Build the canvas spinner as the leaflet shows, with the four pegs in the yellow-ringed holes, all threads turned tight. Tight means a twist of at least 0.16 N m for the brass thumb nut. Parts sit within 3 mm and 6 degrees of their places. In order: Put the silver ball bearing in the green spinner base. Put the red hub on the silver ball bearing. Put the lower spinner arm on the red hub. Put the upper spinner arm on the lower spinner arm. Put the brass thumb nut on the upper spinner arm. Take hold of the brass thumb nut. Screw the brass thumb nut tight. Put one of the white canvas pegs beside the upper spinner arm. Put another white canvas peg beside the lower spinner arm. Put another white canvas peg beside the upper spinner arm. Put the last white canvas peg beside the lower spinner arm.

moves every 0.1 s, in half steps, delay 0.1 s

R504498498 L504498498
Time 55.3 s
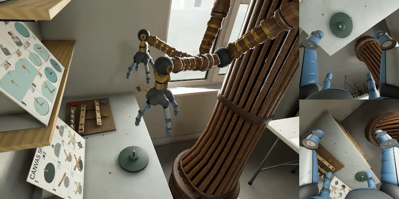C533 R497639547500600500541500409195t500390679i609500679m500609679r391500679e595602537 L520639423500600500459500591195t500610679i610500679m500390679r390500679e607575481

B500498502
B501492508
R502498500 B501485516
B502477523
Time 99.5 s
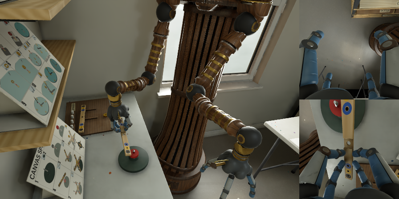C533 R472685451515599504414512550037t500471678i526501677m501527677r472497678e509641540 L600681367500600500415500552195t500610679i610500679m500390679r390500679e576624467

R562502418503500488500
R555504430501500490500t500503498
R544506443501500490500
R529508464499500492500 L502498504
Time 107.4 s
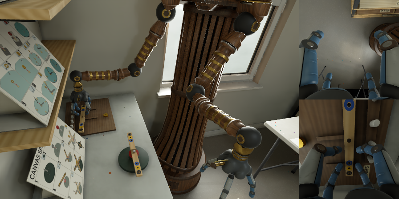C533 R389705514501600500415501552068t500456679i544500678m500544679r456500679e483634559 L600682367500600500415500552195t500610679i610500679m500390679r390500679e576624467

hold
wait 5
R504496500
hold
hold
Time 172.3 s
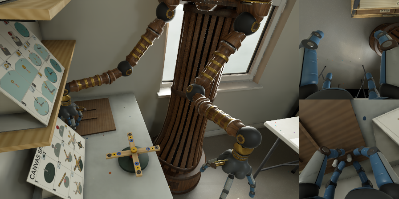C533 R384704472500600500421500438044t500468679i533500679m501532679r468500679e468621533 L600682367500600500415500552195t500610679i610500679m500390679r390500679e576624467

Rt500505500i495500500m499496500r505500500
R502498502500498500500t500505500i495500500m500495500
Rt500505500i494500500m500495500r505500500
R502496500500502502500t500505500i494500500m500495500r505500500
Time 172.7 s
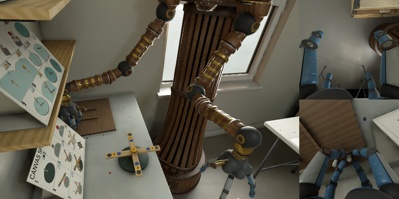C533 R384704472500600500422501437037t500473679i529500679m500529679r472500679e468621533 L600682367500600500415500552195t500610679i610500679m500390679r390500679e576624467

R502496500500504502500t500505500i494500500m500495500r505500500
Rt500505500i494500500m500495500r505500500
Rt500505500i494500500m500495500r505500500
R504496500500498500500t500505500i494500500m500495500r505500500
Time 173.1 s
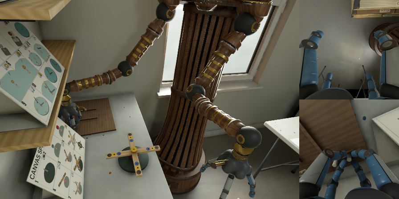C533 R384704472500600500421500438025t500479679i522500679m500523679r477500679e468622533 L600682367500600500415500552195t500610679i610500679m500390679r390500679e576624467

R504496500500496500500t500505500i494500499m500495500r505500500
Rt500505500i493500499m500495500r506500500
Rt500505500i494500500m500494500r506500500
R502498502500502500500t500501499i498500499m500498499r502500499
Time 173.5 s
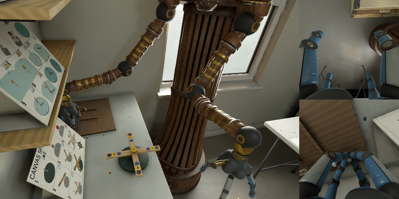C533 R384704472500600500422500437014t500485679i516500679m500518679r482500679e468622533 L600682367500600500415500552195t500610679i610500679m500390679r390500679e576624467

Rt500504497i494500496m500494496r506500496
Rt500507495i490500493m500490493r511500493
Rt500508495i488500492m500488493r513500492
Ri488500493r512500493
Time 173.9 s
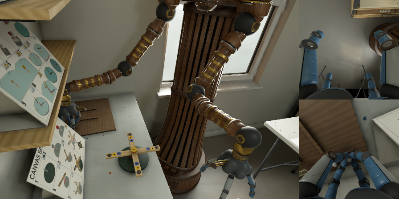C533 R384704472500600500422500438011t500486679i515500679m500517679r484500679e468621533 L600682367500600500415500552195t500610679i610500679m500390679r390500679e576624467

R504494500t500507496
R504480500
R504464500
R514444497
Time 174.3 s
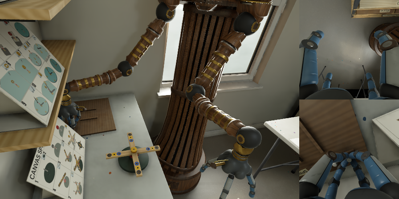C533 R384702472500600500422500438011t500486678i514500678m500517678r484500679e469622533 L600682367500600500415500552195t500610679i610500679m500390679r390500679e576624467

R531428492e508506507
R556434482
R578450474
R597472469
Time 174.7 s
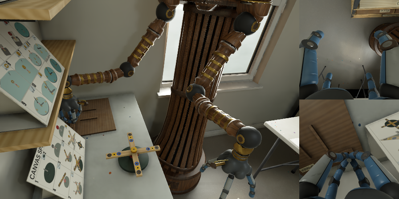C533 R390689470499600500422499438011t500486678i514500678m500517678r484500679e472625536 L600681367500600500415500552195t500610679i610500679m500390679r390500679e576624467

R601486466
R603496466
R603500466
R603500466
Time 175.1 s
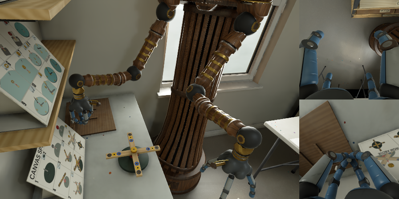C533 R412685462499600500422499438011t500486678i514500678m500517678r484500679e484632536 L600682367500600500415500552195t500610679i610500679m500390679r390500679e576624467

R603498466
R603500466
R603500468
R603498468
